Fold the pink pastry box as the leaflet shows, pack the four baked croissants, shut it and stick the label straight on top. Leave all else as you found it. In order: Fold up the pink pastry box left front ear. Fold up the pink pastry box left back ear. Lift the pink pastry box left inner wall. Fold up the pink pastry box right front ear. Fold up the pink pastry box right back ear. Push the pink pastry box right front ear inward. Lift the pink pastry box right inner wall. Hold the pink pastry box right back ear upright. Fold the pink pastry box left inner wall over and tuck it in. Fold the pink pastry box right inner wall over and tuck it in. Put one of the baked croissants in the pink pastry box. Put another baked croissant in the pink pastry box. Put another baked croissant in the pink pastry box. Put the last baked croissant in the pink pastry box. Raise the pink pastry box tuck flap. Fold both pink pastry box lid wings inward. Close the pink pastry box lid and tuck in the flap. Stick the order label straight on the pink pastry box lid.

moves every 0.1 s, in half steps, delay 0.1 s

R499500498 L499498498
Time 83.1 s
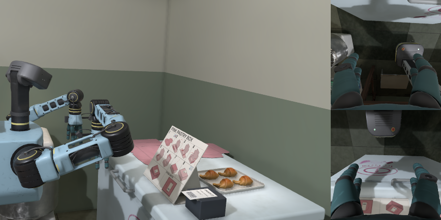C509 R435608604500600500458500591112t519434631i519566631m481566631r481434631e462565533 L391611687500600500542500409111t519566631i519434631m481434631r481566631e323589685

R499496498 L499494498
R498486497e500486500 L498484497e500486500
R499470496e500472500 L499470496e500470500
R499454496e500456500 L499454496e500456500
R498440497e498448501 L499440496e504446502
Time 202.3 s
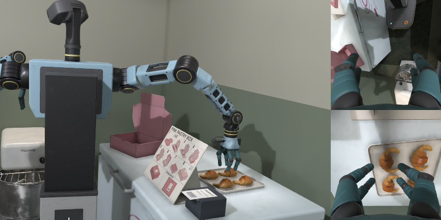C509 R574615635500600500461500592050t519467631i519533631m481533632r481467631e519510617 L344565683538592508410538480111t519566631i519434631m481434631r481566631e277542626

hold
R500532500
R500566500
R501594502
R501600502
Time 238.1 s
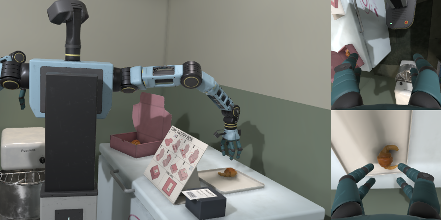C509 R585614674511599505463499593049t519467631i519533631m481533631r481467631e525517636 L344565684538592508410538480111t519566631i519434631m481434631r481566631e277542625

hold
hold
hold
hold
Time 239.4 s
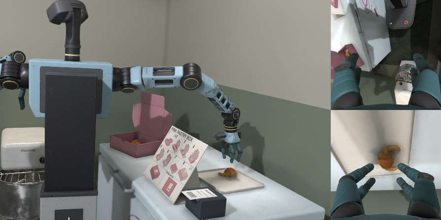C509 R585619673511599505463500593049t519467631i519533631m481533631r481467631e526520638 L344565683538592508410539480111t519566631i519434631m481434631r481566631e277542625

R500586500
R500566500
R500538500
hold
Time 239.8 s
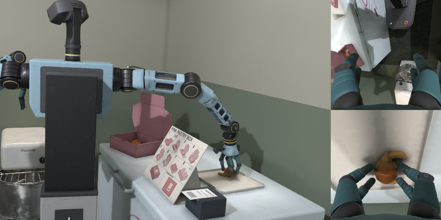C509 R586634674511599505463500593049t519467631i519533631m481533631r481467631e527530646 L344565684538592508410538480111t519566631i519434631m481434631r481566631e277542625

hold
hold
hold
hold
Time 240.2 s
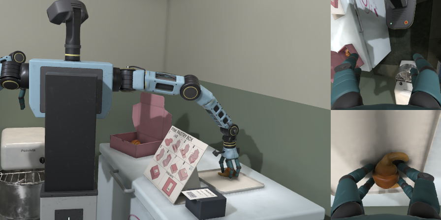C509 R586636674511599504463500593049t519467631i519533631m481533631r481467631e526532647 L344565684538592508410538480111t519566631i519434631m481434631r481566631e277542625

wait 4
Rt500511500i500489500m500489500r500511500
Rt500503500i500495500m500495499r500505499
Rt500503500m500496500r500504500
Rt500505500i500495500m500494500r500506500
Rt500505500r500505500
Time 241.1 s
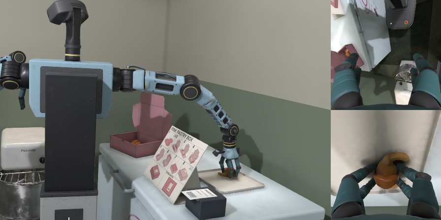C509 R586636674511599504463500593040t519472631i519528631m481528631r481472631e526532647 L344565684538592508410538480111t519566631i519434631m481434631r481566631e277542626

Rt500505500r500505500
Rt500502499i500497499m500496499r500503499
Rt500504499i500494498m500493498r500507498
Rt500504499
hold
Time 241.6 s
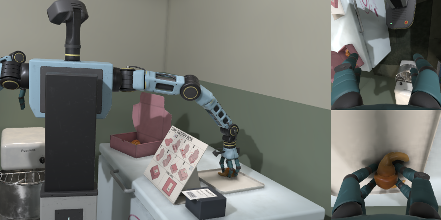C509 R586636674511599504463500593032t519476631i519524631m481524631r481477631e526532647 L344565684538592508410538480111t519566631i519434631m481434631r481566631e277542626

R499496498
Ri500496500
R498474497m500496499
R497432495t500503500
R496388498500498500500m500496499
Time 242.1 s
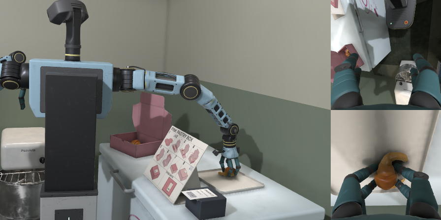C509 R586635674511599504463500593028t519478631i519522631m481522631r481478630e526531647 L344565684538592508410538480111t519566631i519434631m481434631r481566631e277542625

R483358510500492500500i500496499r500504499
R463348527500482500500t500503499m500495499r500505499
R428368551500464500500i500496499
R400396574500450500500
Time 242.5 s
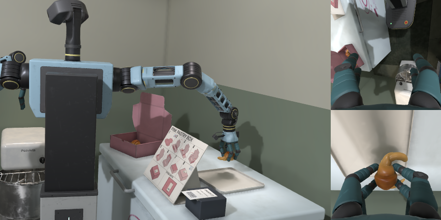C509 R582613676511599505458500591026t519479631i519521631m481521631r481479630e526518637 L344565683538592508410538480111t519566631i519434631m481434631r481566631e277542625

R378422587501440502500i500496499
R370438593501436502500
R364446592501434502500
R362452592501434502500
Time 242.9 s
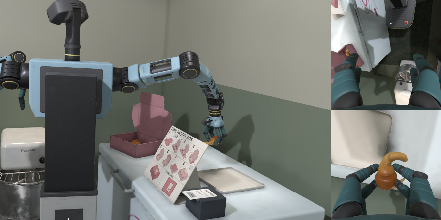C509 R564600690510599508431501573025t519480630i519520630m481520631r481480630e522507632 L344565684537592508410538480111t519566631i519434631m481434631r481566631e277542626

R358460590501434502500
R354468588501434502500r500503500
R350480586501432502500
R347492582500432503500
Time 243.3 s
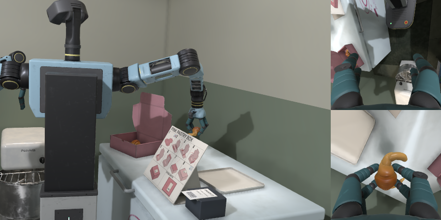C509 R541594705507599511410501543024t519480630i519520630m481520630r481480630e521504633 L344565684538592508410538480111t519566631i519434631m481434631r481566631e277542626

R346502581500432503500i500498500
R344510577500434503500m500498500r500502500
R346514576501434502500t500501500i500499500
R346518576501436502500m500499500r500501500
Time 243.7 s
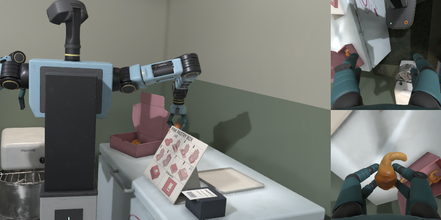C509 R516594719502599511400501506025t519480630i519520631m481520631r481480631e524508642 L344565684538592508410538480111t519566631i519434631m481434631r481566631e277542626

R349526578502434503500i500499500
R352536579502434503500t500501500
R358546580501434502500m500499500r500501500
R365556582501434502500i500499500
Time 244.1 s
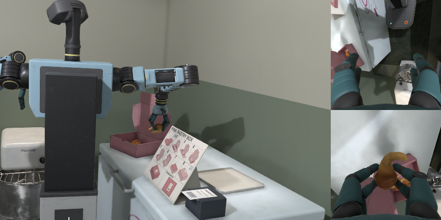C509 R489600734496599511407500464026t519479631i519521631m481521631r481480631e524525662 L344565684538592508410538480111t519566631i519434631m481434631r481566631e277542625

R369568584501436502500t500501500
R381570578503440500500
R415552553503458500500
hold
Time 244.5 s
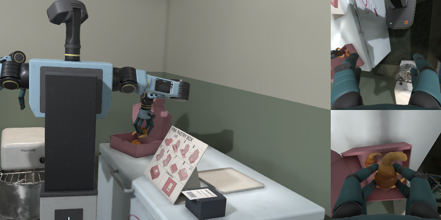C509 R469611747492599508423499436026t519479631i519521631m481521631r481479631e515543679 L344565684538592508410538480111t519566631i519434631m481434631r481566631e276542625

hold
R499500498
hold
hold
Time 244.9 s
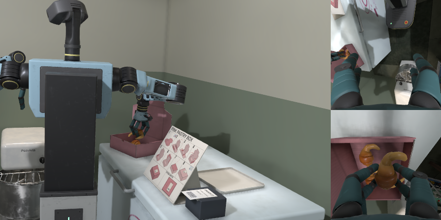C509 R467612748492599509426500433026t519479631i519521631m481521631r481479631e514544680 L344565683538592508410538480111t519566631i519434631m481434631r481566631e276542625

R500538500
R502578499
R500610497
R500614497
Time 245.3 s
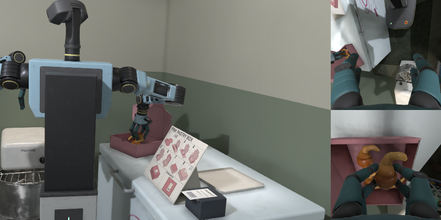C509 R467619749492599509426500433026t519479631i519521631m481521631r481479631e513546681 L344565684538592508410539480111t519566631i519434631m481434631r481566631e276542625

R499598496
R500574497
R500542497
hold
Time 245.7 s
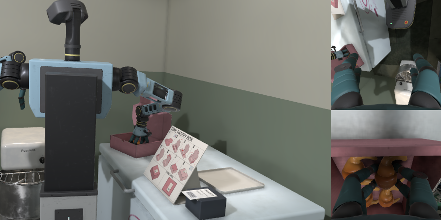C509 R467635748492599509426499433026t519479631i519522631m481521631r481479631e509553682 L344565684538592508410538480111t519566631i519434631m481434631r481566631e276542625

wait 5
R502498499
hold
hold
hold
Rt500501500i500499500r500501500
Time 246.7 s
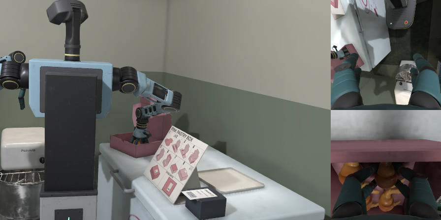C509 R468636748492599509426500433027t519479631i519522631m481521631r481479632e509554682 L344565684538592508410539480111t519566631i519434631m481434631r481566631e276542625

Rt500498500i500502500m500502500r500498500
Rt500492500i500507500m500507500r500492500
Rt500489500i500510500m500511500r500489500
Rt500490500i500509500m500510500r500490500
Rt500495500
Rt500498500
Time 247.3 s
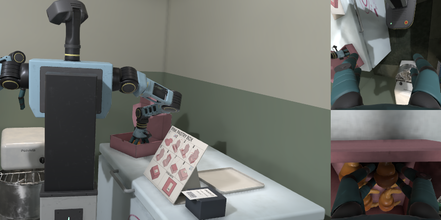C509 R468636748492599509426500433045t519469631i519530632m481530631r481470632e509554682 L344565684538592508410539480111t519566631i519434631m481434631r481566631e276542625

hold
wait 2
R500490497
R500448497
R499400498
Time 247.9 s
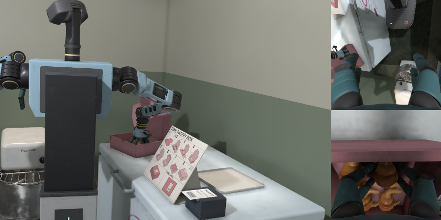C509 R468636748492599509426500433049t519467631i519532632m481533631r481467632e509554682 L344565684538592508410539480111t519566631i519434631m481434631r481566631e276542625

R494362492498502501500
R487350482497506502500
R469354463493512505500
R450364445490520507500
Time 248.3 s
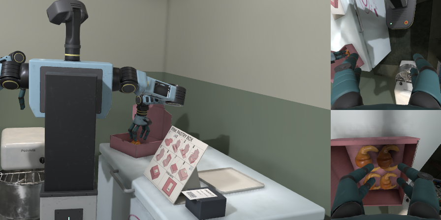C509 R467615747491599509424499435049t519467631i519533632m481533631r481467632e513546680 L344565684538592508410539480111t519566631i519434631m481434631r481566631e276542625

R435376426485526510500
R426384418484530512500
R421390411482532513500
R420392409481532511500
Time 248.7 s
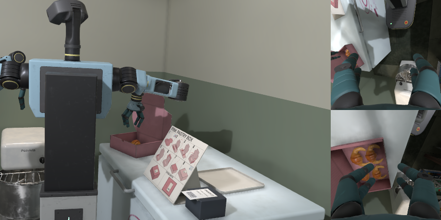C509 R456595736487599504416491447049t519467631i519533632m481533631r481467632e516540678 L344565684538592508410539480111t519566631i519434631m481434631r481566631e276542625

R420394409482532513500e495482513
R420394409480532514500
R420394409480532514500
R424398414482530513500
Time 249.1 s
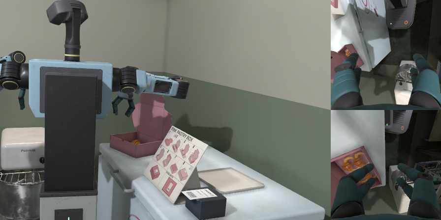C509 R443577722480598498409481464049t519467631i519533632m481533631r481467632e516537679 L344565684538592508410538480111t519566631i519434631m481434631r481566631e277542625

R447426437487522509500
R472460464
R490486485
hold
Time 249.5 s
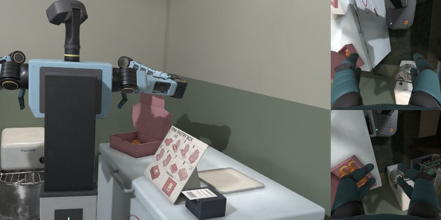C509 R434566712475597495406475477049t519467631i519533632m481533631r481467632e513536683 L344565684538592508410539480111t519566631i519434631m481434631r481566631e277542626

R500498497498500501500
hold
B501501498
B503503492
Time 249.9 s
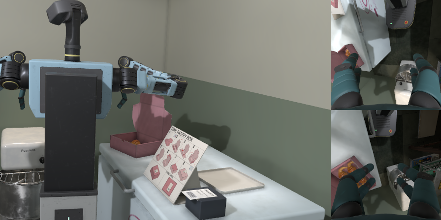C509 R434566712475597494406474477049t519467631i519533632m481533631r481467632e513536683 L344565684538592508410539480111t519566631i519434631m481434631r481566631e276542626

B507507482
B511510472
B515514462
B518517453
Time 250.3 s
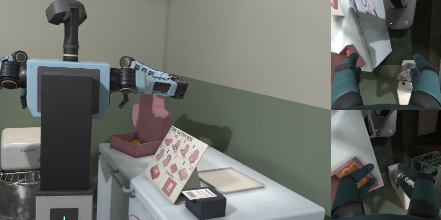C509 R437566713474597495405474483049t519467631i519533632m481533631r481467632e513537680 L345565689538592506409538486111t519566631i519434631m481434631r481566631e274542633

B521519445
B524521438
B527524432
B529526426
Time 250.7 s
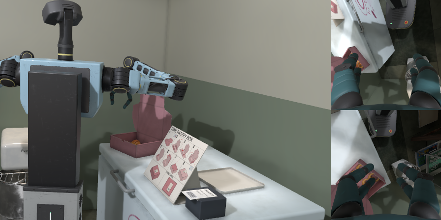C509 R443566713474597500403474501049t519467631i519533632m481533631r481467632e513536666 L349565708538592499408538503111t519566631i519434631m481434631r481566631e269542669

B531527421
B532528418
B533529416
B534529415
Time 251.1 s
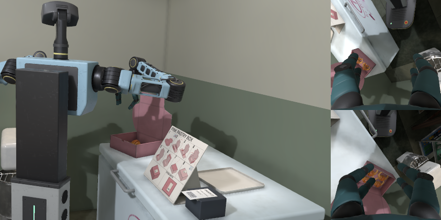C509 R450566713475597506406474521049t519467631i519533632m481533631r481467632e510537654 L357565727537592491410539522111t519566631i519434631m481434631r481566631e270542699

B534529415
B533528417
B532528419
B531527423
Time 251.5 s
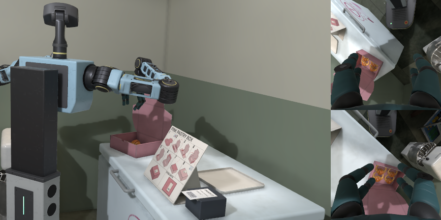C509 R459566710477597511413474543049t519467631i519533632m481533631r481467632e502536639 L371565746534592482418539543111t519566631i519434631m481434631r481566631e281542740

B529525427
B526523433
B523521440
B520518448
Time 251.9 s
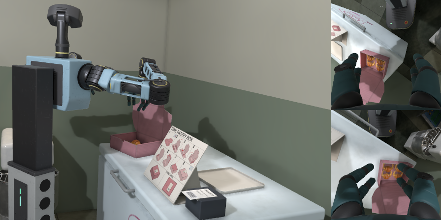C509 R465566706480597516424474560049t519467631i519533632m481533631r481467632e493536627 L387565760530592475429539559111t519566631i519434631m481434631r481566631e298542773

B517515456
B513513465
B510510474
B506506484
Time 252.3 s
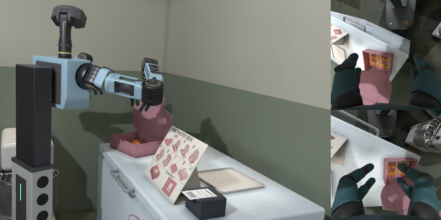C509 R469566703482597518432474568049t519467631i519533632m481533631r481467632e486536621 L398565766526592472436539567111t519566631i519434631m481434631r481566631e312542792

hold
hold
hold
hold
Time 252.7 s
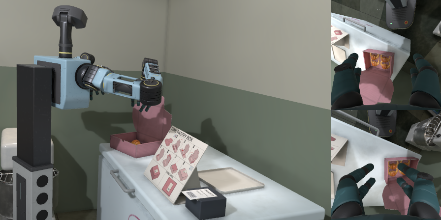C509 R469566702482597519433474570049t519467631i519533632m481533631r481467632e484536620 L399565766526592472438539568111t519566631i519434631m481434631r481566631e315542796

hold
hold
hold
hold
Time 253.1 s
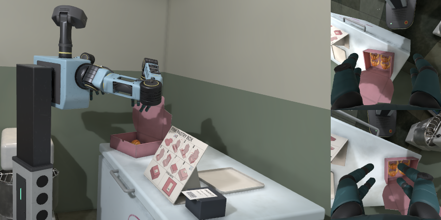C509 R469566703482597519433474570049t519467631i519533632m481533631r481467632e484536620 L399565767526592471438539568111t519566631i519434631m481434631r481566631e315542796

hold
R498500497 L498500497
R499512498e501512502 L499512498e503512500
R499526498e501528502 L499526498e503528500
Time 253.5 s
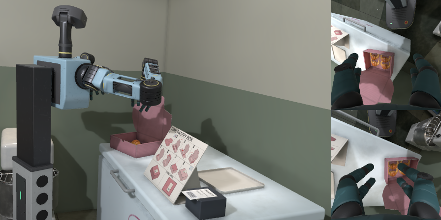C509 R469566703482597519433474570049t519467631i519533632m481533631r481467632e484536620 L399565766526592471438539568111t519566631i519434631m481434631r481566631e315542796

R499540498e501544502 L497540500e503544500
R499542498e501546502 L497542500e503548500
R499532498e501536502 L499534498e503536500
L499518498
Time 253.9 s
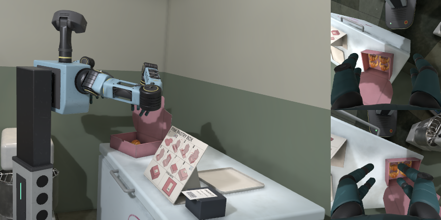C509 R469572703482597519433474570049t519467631i519533632m481533631r481467632e484542620 L399571767526592471438538568111t519566631i519434631m481434631r481566631e315547796

R497506500
hold
hold
hold
R518492522496518515500t500506500i500494500m500494500r500506500 L521500522506520491500t500494500i500506500m500506500r500494500
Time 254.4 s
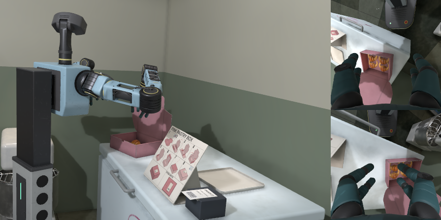C509 R469574703482597519433474570049t519467631i519533632m481533631r481467632e484544620 L399572766526592471438539568111t519566631i519434631m481434631r481566631e315550796

R538484546494536529500t500512500i500488500m500488500r500513500 L543502546512538482500t500487500i500512500m500512500r500488500
R553478568490552541500t500512500i500488500m500488500 L562504566517554473500t500487500i500512500m500512500r500488500
R559476576489558547500t500503500i500494499m500494499r500506499 L568506574519560472500t500488500i500511500m500511500r500489500
R559476576489558547500t500504499i500493498m500493498r500507498 L569506576519560469500t500488500i500511500m500511500r500489500
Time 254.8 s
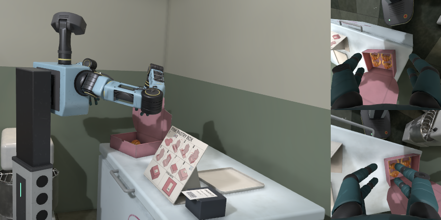C509 R474571708473594519448469580031t519477631i519524632m481525632r481476632e486547627 L405573772528591471453540579095t519555631i519443631m481443631r481557631e319552796

R557474572489560547500i500496499m500497499r500504499 L568504574519560469500t500488500i500511500m500511500r500489500
R556474571491560546500t500505499i500494499m500495499r500506499 L567504573521560468500t500488500i500511500m500511500r500489500
R556474571491560546500r500504499 L567504573521562468500t500488500i500511500m500511500r500489500
R557476572491560546500t500501500i500499500m500499500r500502500 L568506574521562468500t500488500i500511500m500511500r500489500
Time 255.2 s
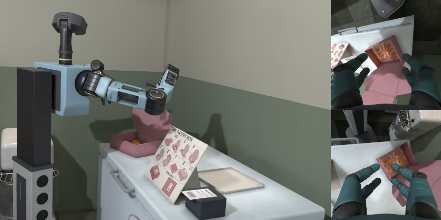C509 R484567721455586525486466593022t519480630i519518630m481519630r481482630e489549639 L416574785534589469489536593069t519541631i519455631m481455631r481545631e328557798

R558476574489560547500t500499501i500503501m500501501r500497501 L569506576521560468500t500488500i500511500m500511500r500489500
R556476575489560547500m500502501 L569506576521560468500t500488500i500512500m500512500r500488500
R555474574489560547500 L570504573522560469500t500490500i500512500m500512500r500488500
R555474574491560546500 L570504573522560469500t500495500i500512500m500512500r500488500
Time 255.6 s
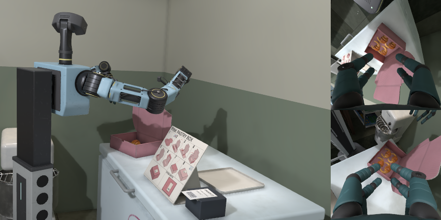C509 R493563734444574537526473593021t519481631i519518631m481519631r481482631e489549650 L428575797538586466527525593042t519526631i519467632m481467631r481533632e339558798

R557474572491560546500 L570502573521560468500t500497499i500505499m500505499r500495499
R557474572491560546500 L569504576521560468500t500488496i500517494m500517494r500483494
R552476569490558544500e494478556 L566504571521558470500t500497499i500506498m500506498r500494498
R537482548493542532500 L546502551515542480500t500492497i500515495m500515495r500485495
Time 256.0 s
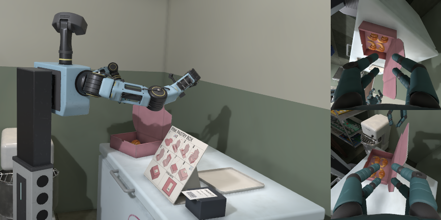C509 R504558748441559554563493577023t519481631i519519631m481519631r481481631e488547662 L441575811540583460564506577017t519515629i519482629m481482629r481518629e357554797

R519490526 L525500524t500506502i500496502m500496502r500504502
Lt500505502i500495503m500495503r500505503
hold
L496498498
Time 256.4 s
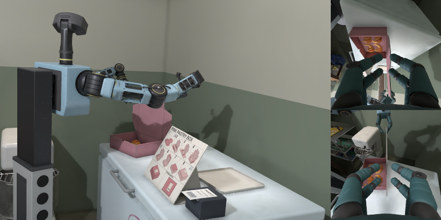C509 R508557753442555561574502568023t519481631i519519631m481519631r481481631e488545664 L446576816540582458574498567017t519517630i519484629m481484629r481516629e363551796

hold
hold
hold
R498500497 L502500499502500499500
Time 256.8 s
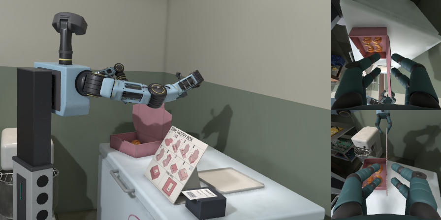C509 R508557753443555561574502567023t519481631i519519631m481519631r481481631e488545664 L446576816540582459574497567022t519520631i519481631m481481631r481519631e363551796

hold
hold
L499498498
hold
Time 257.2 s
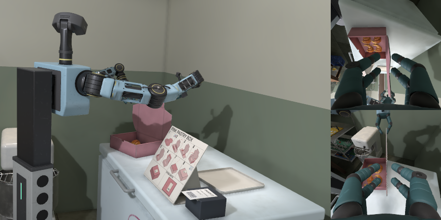C509 R508557753443555561574502567023t519481631i519519631m481519631r481481631e488545664 L446576816540582459574496567022t519520631i519481631m481481631r481519631e363551796

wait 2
R482510516
R467522533498500501500
R455534550
R452536554
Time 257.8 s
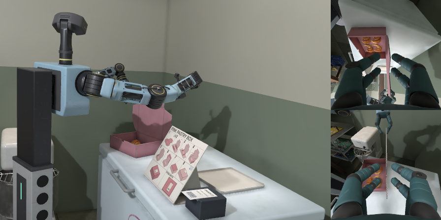C509 R505559756443555561574502567023t519481631i519519631m481519631r481481631e488546665 L447576816540582460574496567022t519520631i519481631m481481631r481519631e363551796

R451536555
R453534551498502501500
R466524534
R480512517
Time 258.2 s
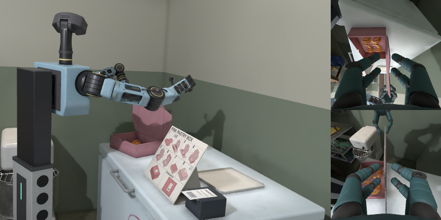C509 R498565765442555561574503567023t519481631i519519631m481520631r481481631e486550670 L446576816540582460574496567022t519520631i519481631m481481631r481519631e363551796

hold
hold
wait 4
R497498495
hold
